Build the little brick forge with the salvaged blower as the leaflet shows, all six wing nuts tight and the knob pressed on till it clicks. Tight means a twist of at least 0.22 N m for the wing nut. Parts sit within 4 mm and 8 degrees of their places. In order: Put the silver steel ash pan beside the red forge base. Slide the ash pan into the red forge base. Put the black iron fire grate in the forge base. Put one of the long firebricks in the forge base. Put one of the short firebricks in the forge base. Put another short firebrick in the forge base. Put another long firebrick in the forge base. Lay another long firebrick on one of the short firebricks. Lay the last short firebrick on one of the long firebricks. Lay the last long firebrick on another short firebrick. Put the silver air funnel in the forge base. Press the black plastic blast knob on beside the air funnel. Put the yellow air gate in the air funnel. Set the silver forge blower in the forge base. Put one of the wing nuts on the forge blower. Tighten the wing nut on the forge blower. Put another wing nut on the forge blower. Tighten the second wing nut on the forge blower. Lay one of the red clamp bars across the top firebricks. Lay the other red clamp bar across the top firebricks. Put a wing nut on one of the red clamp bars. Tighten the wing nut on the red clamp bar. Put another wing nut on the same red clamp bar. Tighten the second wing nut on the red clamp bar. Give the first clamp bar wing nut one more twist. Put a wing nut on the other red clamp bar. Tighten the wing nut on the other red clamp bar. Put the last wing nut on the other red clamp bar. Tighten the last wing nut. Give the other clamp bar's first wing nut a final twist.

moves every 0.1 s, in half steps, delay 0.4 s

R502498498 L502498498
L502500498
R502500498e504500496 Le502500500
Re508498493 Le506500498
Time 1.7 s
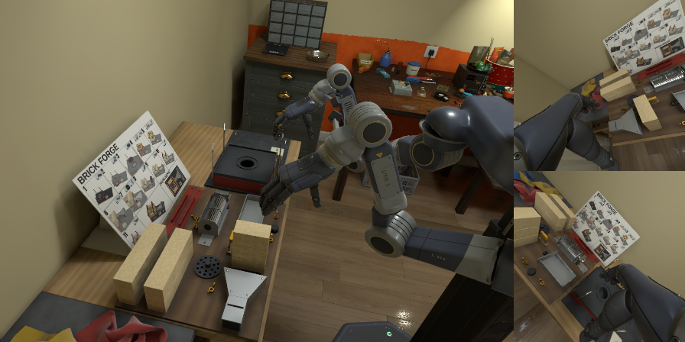C536 R542642496500600500400500492096t515488623i521606624m504606625r487607622l472604602e603658496 L528622389500600500600500508096t515512623i521394624m504394625r487393622l472396602e589638387

Re509496491 L504500498e508498497
Re511494489 Le510498497
Re513494485 Le510496495
Re515492483 Le512494493
Re517490481 Le514494493
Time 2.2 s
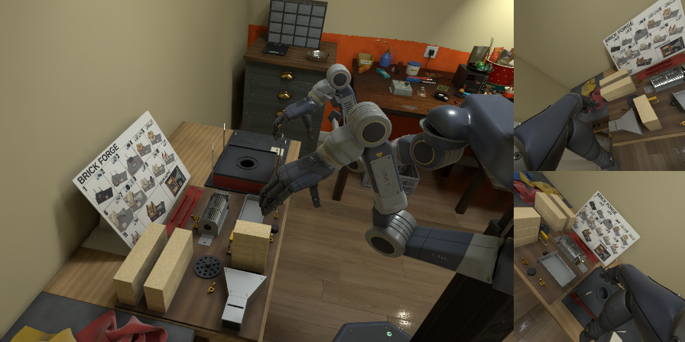C536 R542642496500600500400500492096t515488623i521606624m504606625r487607622l472604602e604657496 L527622389500600500600500508096t515512623i521394624m504394625r487393622l472396602e589638387

Re519488481 Le516492493
Re519486479 Le516492493
Re519486479 Le517490491
Re518484477 Le517490491
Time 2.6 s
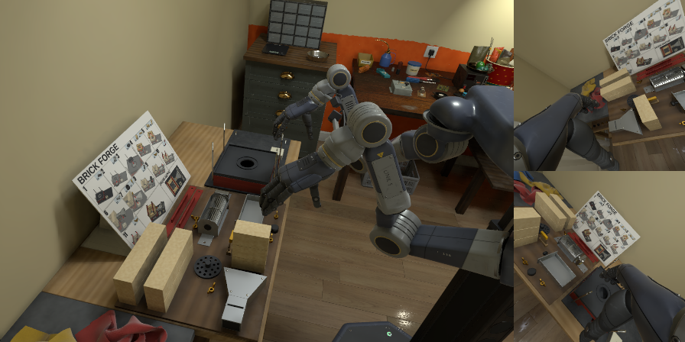C536 R542642496500600500400500492096t515488623i521606624m504606625r487607622l472604602e606656493 L528622389500600500600500508096t515512623i521394624m504394625r487393622l472396602e591637386

Re516484477 Le517488491
Re515484479 Le515490491
Re513486483 L502498498e511490491
Re511486485 Le510490493
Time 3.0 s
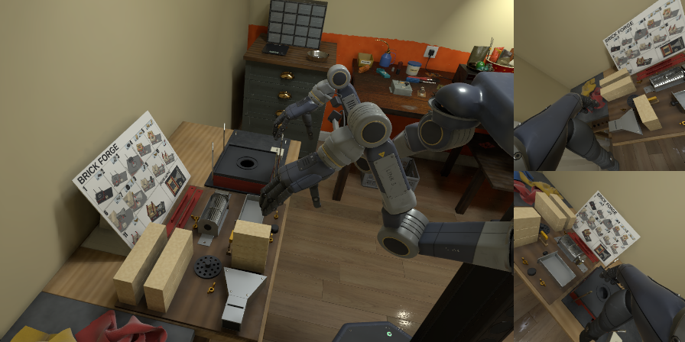C536 R542642496500600500400500492096t515488623i521606624m504606625r487607622l472604602e610652488 L528622389500600500600500508096t515512623i521394624m504394625r487393622l472396602e595635384

R502496498e507488487 Le510492495
Re505492492
L504496498
hold
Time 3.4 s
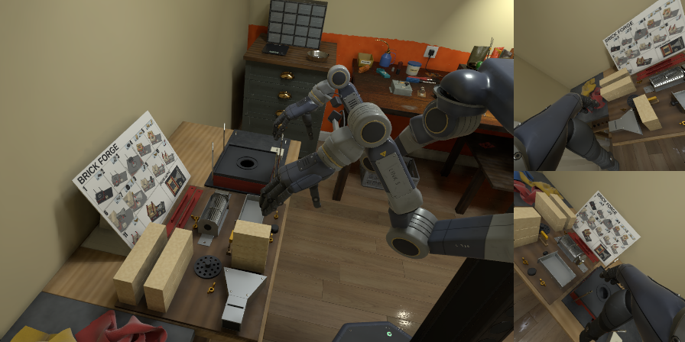C536 R542642496500600500400500492096t515488623i521606624m504606625r487607622l472604602e614649484 L528622389500600500600500508096t515512623i521394624m504394625r487393622l472396602e598633382

L502498498
hold
hold
hold
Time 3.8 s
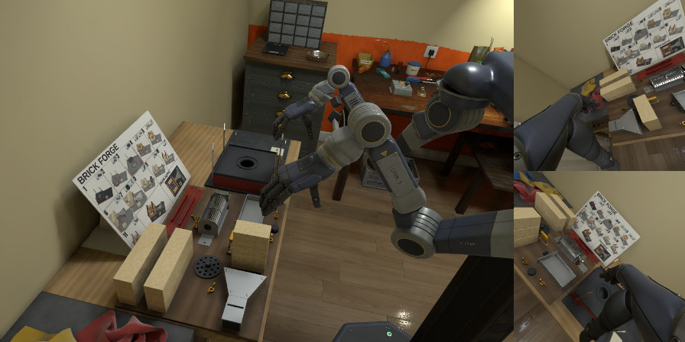C536 R542642496500600500400500492096t515488623i521606624m504606625r487607622l472604602e615647482 L528622389500600500600500508096t515512623i521394624m504394625r487393622l472396602e600632382

B502496497
B506487490
B511476482
B515466474
B519457468
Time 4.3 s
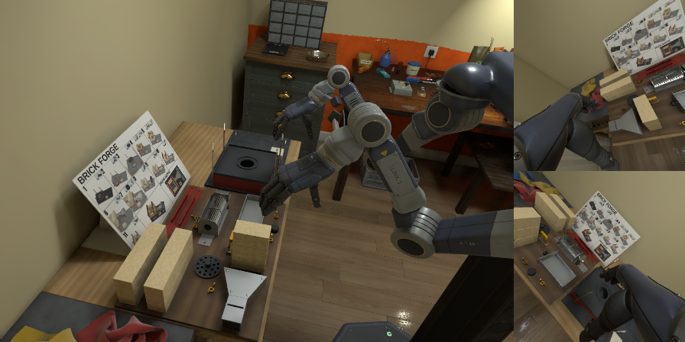C536 R542642496500600500400500492096t515488623i521606624m504606625r487607622l472604602e615647482 L528622389500600500600500508096t515512623i521394624m504394625r487393622l472396602e600632382

B522450463
B523447460
B523446458
B523446459
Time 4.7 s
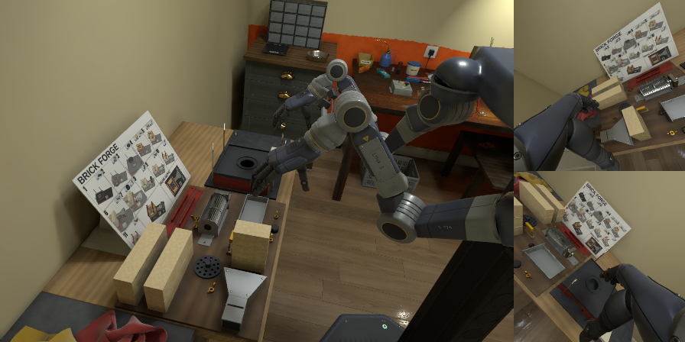C536 R543642513500600500400500498096t515488623i521606624m504606625r487607622l472604602e615647493 L522622408500600500600500502096t515512623i521394624m504394625r487393622l472396602e594632394

B522450462
B519456467
B516464473
B512474480
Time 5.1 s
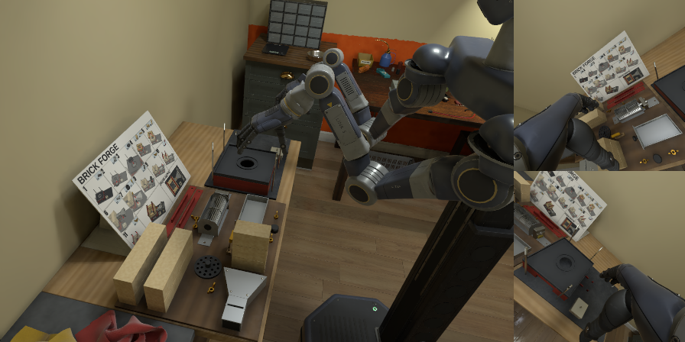C536 R547642550500600500401500511096t515488623i521606624m504606625r487607622l472604602e616647519 L513622449500600500599500489096t515512623i521394624m504394625r487393622l472396602e584632423

B507486488
hold
hold
hold
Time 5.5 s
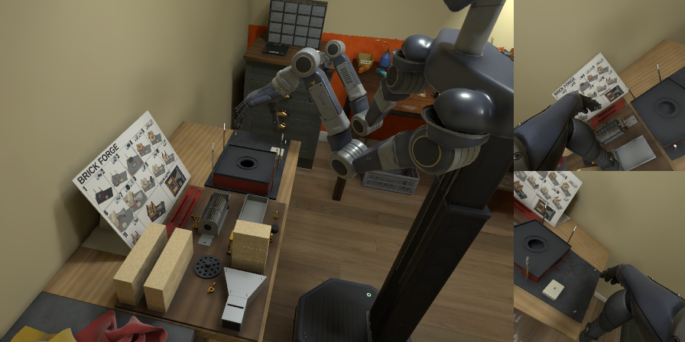C536 R554643578500600499402500520096t515488623i521606624m504606625r487607622l472604602e620647542 L510622480500600499598500480096t515512623i521394624m504394625r487393622l472396602e578632450

R502500502
hold
hold
hold
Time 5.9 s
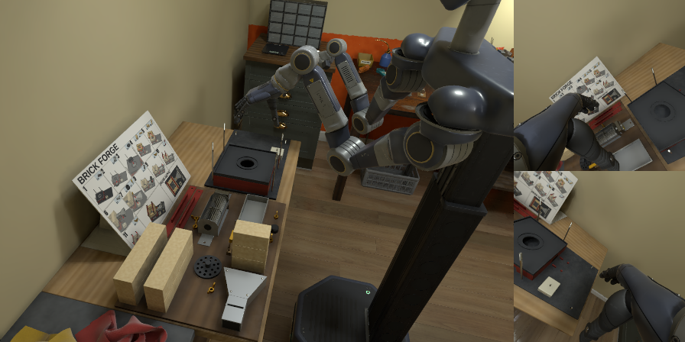C536 R555642580500600500402500521096t515488623i521606624m504606625r487607622l472604602e621647546 L510622482500600500598500479096t515512623i521394624m504394625r487393622l472396602e577632454

hold
hold
hold
hold
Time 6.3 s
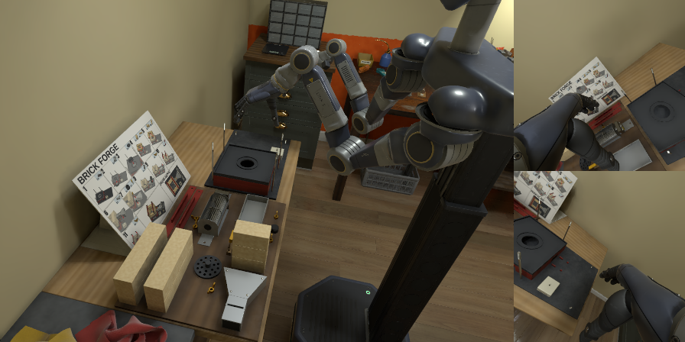C536 R555642581500600499402500521096t515488623i521606624m504606625r487607622l472604602e621647546 L510622484500600500598500479096t515512623i521394624m504394625r487393622l472396602e577632455

Ri501500500r500495501
Rm501500500r500472499l501485506
Ri502500500m502500500r501440477l505454502
Rr502441452l507437478
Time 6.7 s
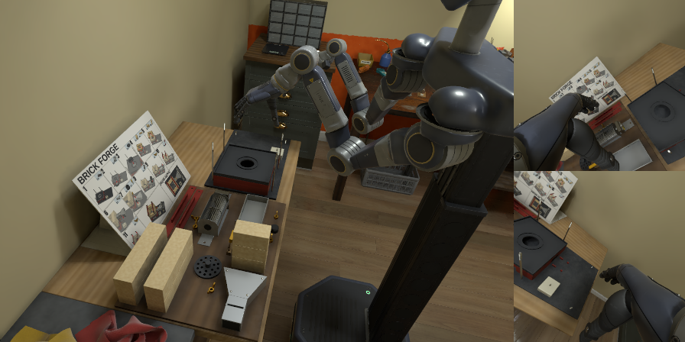C536 R555642580500600500402500521096t515488623i521606624m504606625r487607622l472604602e621647546 L510622483500600500598500479096t515512623i521394624m504394625r487393622l472396602e577632454

Rr505466447l506453454
Rr503492468l504481457
Rr500500492l500500479
Rr500500498l500501493
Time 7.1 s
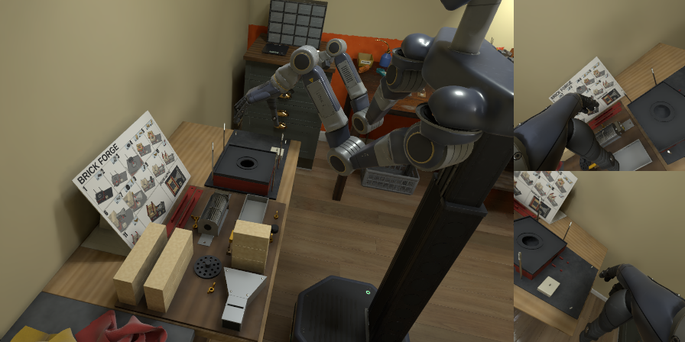C536 R555642581500600500402500521096t515488623i523605624m505606625r485559611l473572609e621647546 L510622483500600500598500479096t515512623i521394624m504394625r487393622l472396602e577632455

R497502484t500502501i500497501m500499500r499500498l501500497 L501504484
R487512453502500500500t500509503i500494502m500496501r500500496l501500497 L499514454
R475522424504500500500t500502501i500497501m500499500r500500498l501500499 L495524422
R468526406506500500500i501501500m500499500 L491532402
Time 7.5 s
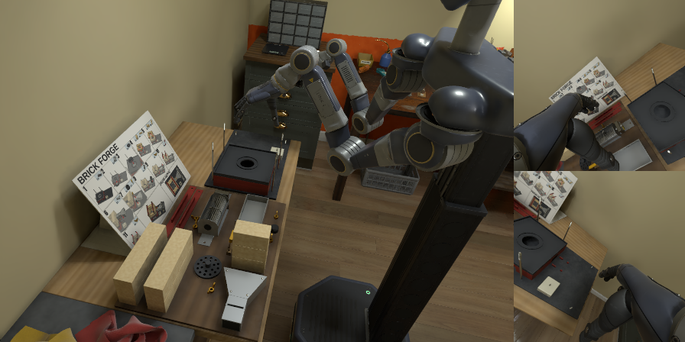C536 R555642581500600500402500521096t515488623i523606624m506606625r491540569l478539562e621647546 L510622483500600500598500479096t515512623i521394624m504394625r487393622l472396602e577632455

R465528398506500498500 L493534396
R465530398504500500500 L493534396
R467532400504500500500 L493536398
R467532400506500500500 L493536398
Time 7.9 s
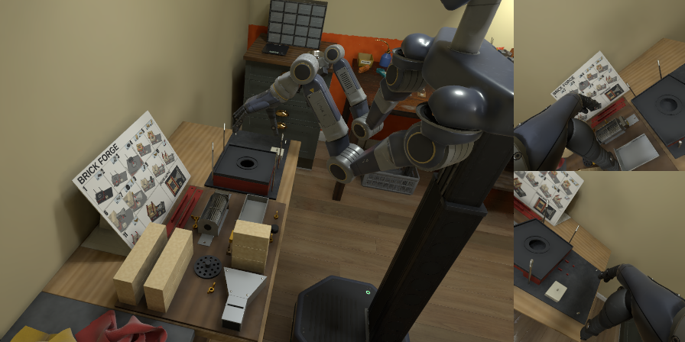C536 R551646569500600502402500521095t515492624i523601626m506604626r490540566l479539559e620651540 L509626472500600500598500479096t515512623i521394624m504394625r487393622l472396602e576636451

R467532398506500500500e501512462 L493534398e501524462
R465530398504498500500e500508472 L493534396e502522464
R465530398504498500500 L493536396e499520462
R467532398506500500500 L493536398
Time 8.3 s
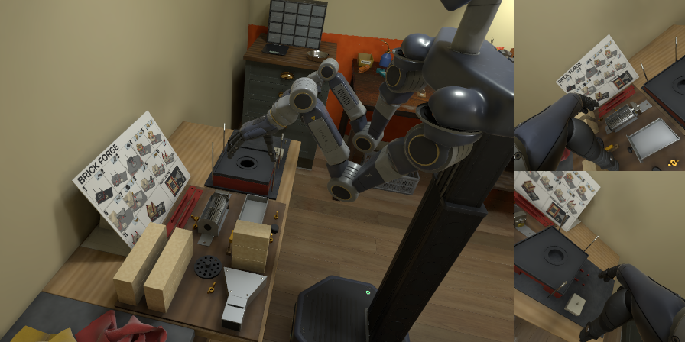C536 R543653547501600506402500521096t515490624i524603625m506604626r490540566l479539559e619656528 L507634449500600500598500479096t515512623i521394624m504394625r487393622l472396602e576644440

R467532398506500500500 L493534398
R465532400504500500500 L493534398
R465532400504500500500 L493536398
R465532400504500500500 L493536400
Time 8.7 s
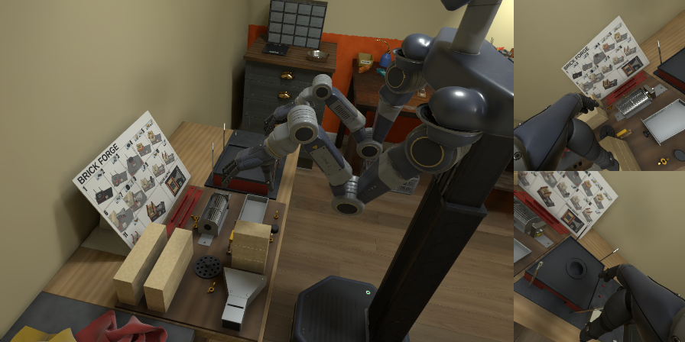C536 R535660525502600509402500521096t515490624i524603625m506604626r490540566l479539559e619659520 L505642426500600500598500479096t515512623i521394624m504394625r487393622l472396602e577649432

R467532400504498500500e433482513 L493534400
R467530400504498500500 L493534400
R467530402504500500500 L494532408
R465532400504500500500 L495526424e477492484
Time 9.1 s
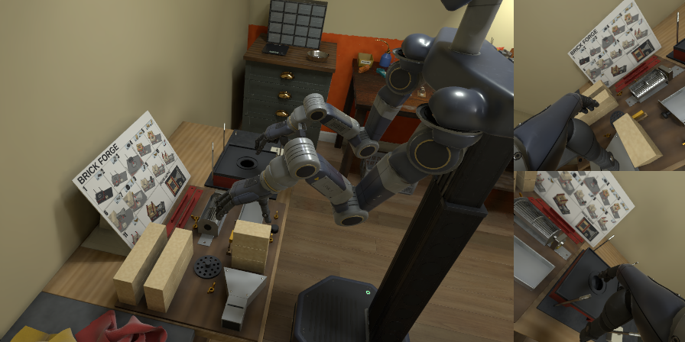C536 R527668503503599514402500521096t515490624i524603625m506604626r490540566l479539559e613658520 L503650404500600500598500479096t515512623i521394624m504394625r487393622l472396602e575652423

R465534402504500500500 L499518448
R470538404502500500500 L500506476
R475544420502500500500
R487556455 L504498502
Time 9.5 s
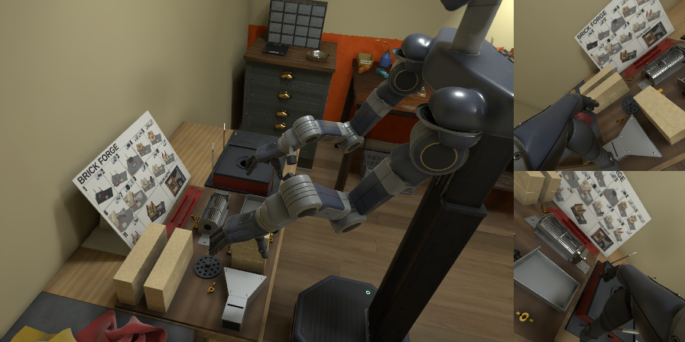C536 R519675481504598518402500521096t515490624i524603625m506604626r490540566l479539559e596654520 L502658383500600500598500479096t515512623i521394624m504394625r487393622l472396602e571652417

R497554484
R502530498
hold
hold
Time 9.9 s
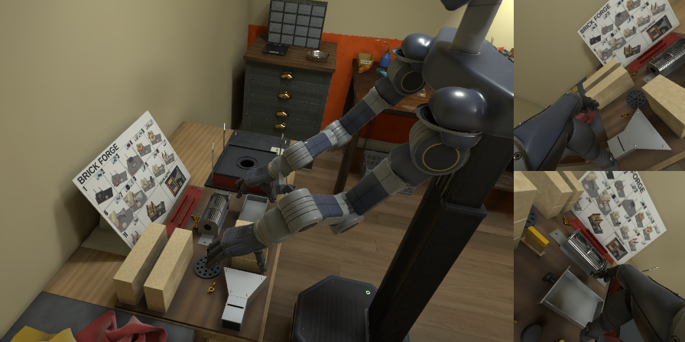C536 R512684462504598521402500521096t515490624i524603625m506604626r490540566l479539559e582648510 L501660378500600500598500479096t515512623i521394624m504394625r487393622l472396602e568651415

hold
hold
hold
R504498502
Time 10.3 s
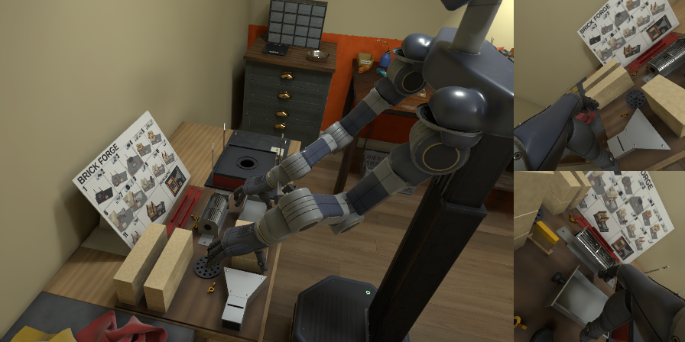C536 R512690461504598521402500521096t515490624i524603625m506604626r490540566l479539559e583648508 L501660378500600500598500479096t515512623i521394624m504394625r487393622l472396602e568651415

L504496504
R502498502
hold
R502498502
R502500502
R502516504e498500504
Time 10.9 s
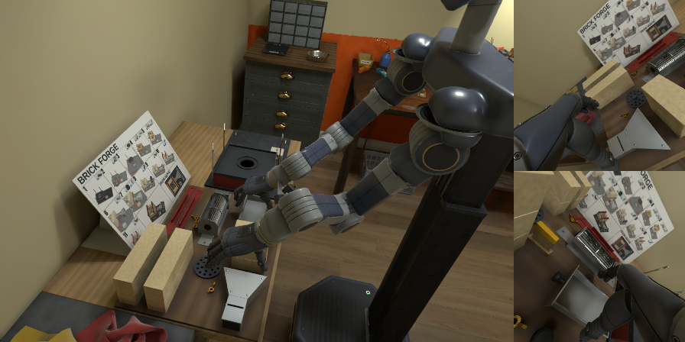C536 R512690461504598520402500521096t515490624i524603625m506604626r490540566l479539559e583648509 L501659378500600500598500479096t515512623i521394624m504394625r487393622l472396602e568651415

R500538506e502502504
R500544504
R502540502
R504524502
R502508502
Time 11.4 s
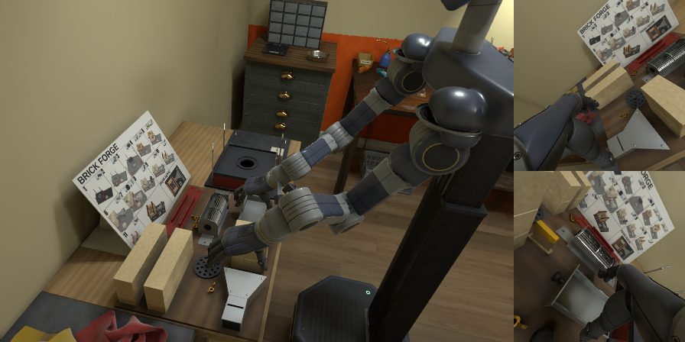C536 R512691461504598520402500521096t515490624i524603625m506604626r490540566l479539559e583648509 L501659378500600500598500479096t515512623i521394624m504394625r487393622l472396602e568652415

hold
hold
Rt500504501i500498501m500498500
Rt500507501i500496501m500496500
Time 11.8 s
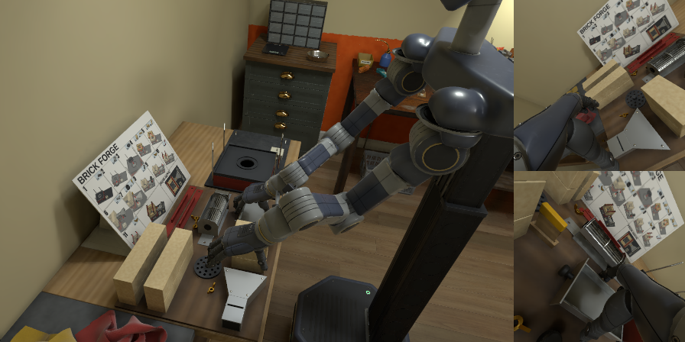C536 R512700462505598520402500521096t515490624i524603625m506604626r490540566l479539559e584649509 L501659378500600500598500479096t515512623i521394624m504394625r487393622l472396602e568652415

Ri500496500m500496500
Rt500504500i500497500m500495500
Rt500503500i500497500m500495500
Rt500503500i500496500m500495500
Rt500503500m501495500
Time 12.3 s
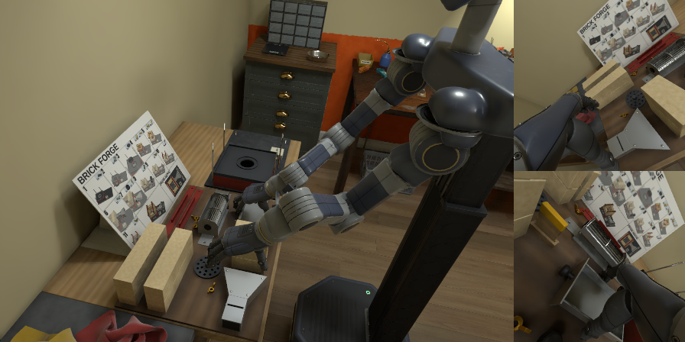C536 R512700462504598520402500521093t515494625i524601626m506602625r490540566l479539559e584649509 L501659378500600500598500479096t515512623i521394624m504394625r487393622l472396602e568652415

Rt500503500i500497500m501495500
Rt500503500i500497500m500495500
Rt500498500m500501500
Rt500499500i500502500m499500500
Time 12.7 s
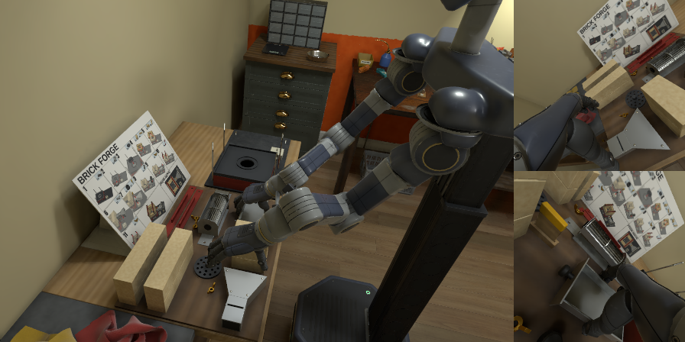C536 R512700462504598520402500521082t515499625i524596626m506596625r490540566l479539559e584649509 L501659378500600500598500479096t515512623i521394624m504394625r487393622l472396602e568652415

Rt500510501i500498501m500496500
Rt501522500i499492501m500489499r500500497l500500498
Rt501531498i499485500m500484498
Rr500500497l501500497
R502496502r500500497
R502470502r500500497l501501498
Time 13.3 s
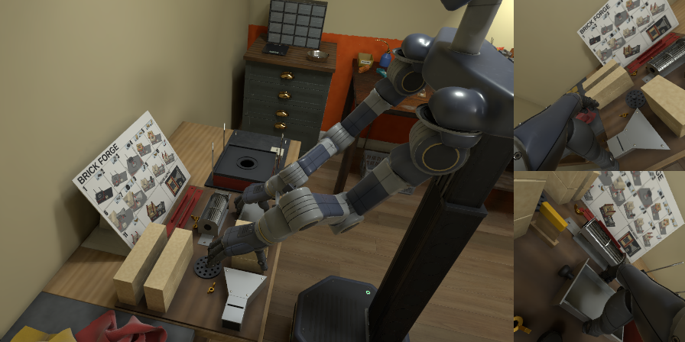C536 R512700462504598520402500521077t515501625i524594626m506593625r490540566l479539559e584649509 L501659378500600500598500479096t515512623i521394624m504394625r487393622l472396602e568652415

R502436500r500500497l500500498
R502406500r500500497l500500498
R502392502
R504388506500496500500r500501498l500501498e464474506
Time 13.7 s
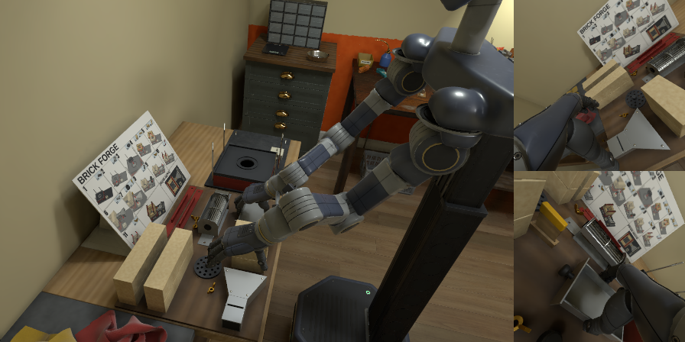C536 R512699462505598521402500521074t515503625i524592626m506592625r490540562l480539556e584649509 L501659378500600500598500479096t515512623i521394624m504394625r487393622l472396602e568652415

R511388509500492500500e465474510
R519394519500484500500e477480520
R528404528500474498500r499501498l500501499
R537426538502468498500
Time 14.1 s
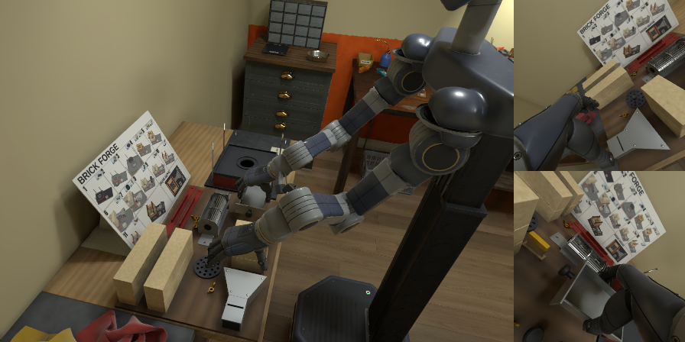C536 R512679462504598520402500520074t515503625i524592626m506592625r491540559l479539554e581647509 L501659378500600500598500479096t515512623i521394624m504394625r487393622l472396602e568652415

R539450541502464500500
R541470541500462500500r500502499l500501499
R541482541500462500500
R539490543500462500500
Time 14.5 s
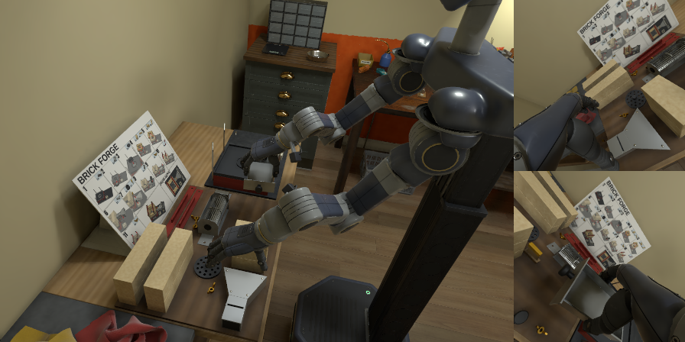C536 R516657466501598520400500505074t515503625i524592626m506592625r490541557l479541552e576643514 L501659378500600500598500479096t515512623i521394624m504394625r487393622l472396602e568652415

R539492541500462498500
R541492541500462498500
R541492541500462500500e558514526
R539490541500462500500e556512522
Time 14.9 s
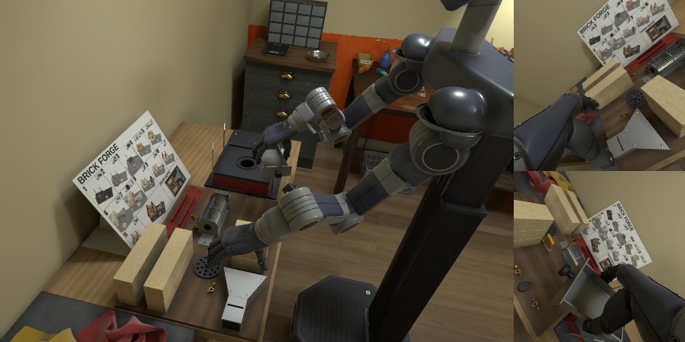C536 R525651476495598520403499476074t515503625i524592626m506592625r490543556l478542551e585647523 L502659378500600500598500479096t515512623i521394624m504394625r487393622l472396602e568652415

R539490543500464500500e549510517
R539492543500464500500
R539492541502462500500
R539492541502462500500
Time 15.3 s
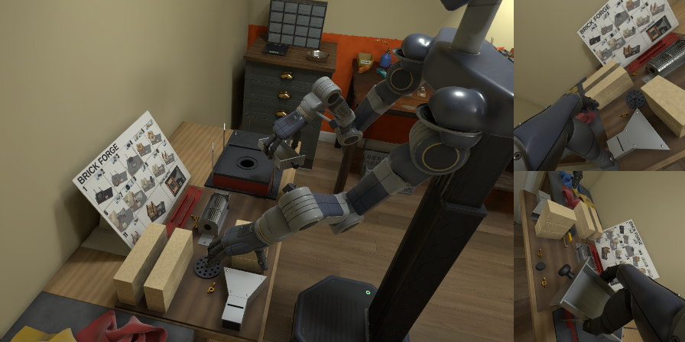C536 R533650485489598518414500449074t515503625i524592626m506592625r490543556l478542551e598651530 L501659378500600500598500479096t515512623i521394624m504394625r487393622l472396602e568651415

R541494543502462498500
R541498543500462498500
R539504543500462498500
R539522541502462498500
